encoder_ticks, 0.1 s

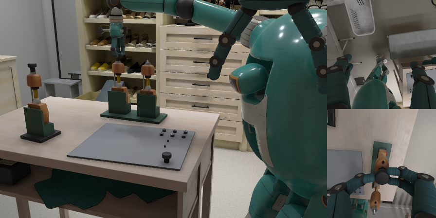R joints 106 74 -96 47 110 -92 97, 545 -526 266, 1 0 -100, -24 -97 0, 20, tips 0 -19 128, 12 17 130, -12 18 130. L joints 107 113 -67 111 -62 112 -7, 301 437 381, -1 0 -100, 82 -58 -1, 126, tips 0 75 145, 12 -74 147, -12 -74 147. Torso joints 473. Base. Camera 485 837 466, -10 -95 -31, -99 10 0
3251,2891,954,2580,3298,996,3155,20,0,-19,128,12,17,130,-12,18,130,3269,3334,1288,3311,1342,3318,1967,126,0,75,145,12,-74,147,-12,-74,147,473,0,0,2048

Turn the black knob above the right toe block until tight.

3249,2879,936,2559,3315,997,3453,5,0,-9,123,12,9,126,-12,8,126,3264,3331,1283,3310,1339,3313,1966,126,0,75,145,12,-74,147,-12,-74,147,475,0,0,2048
